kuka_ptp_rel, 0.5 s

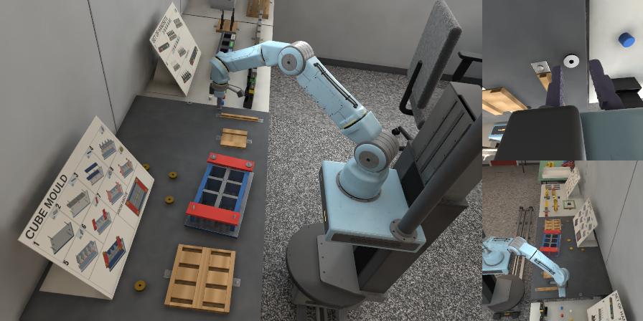R joints 35 58 8 64 -26 68 -46, 623 -344 32, 0 0 -100, 0 -100 0, 33. Torso joints 473. Base. Camera 511 857 928, -1 -70 -71, -99 -8 10

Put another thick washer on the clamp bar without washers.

PTP_REL {A1 0.19, A2 0.96, A3 0.11, A4 0.84, A5 0.65, A6 -2.18, A7 0.95}
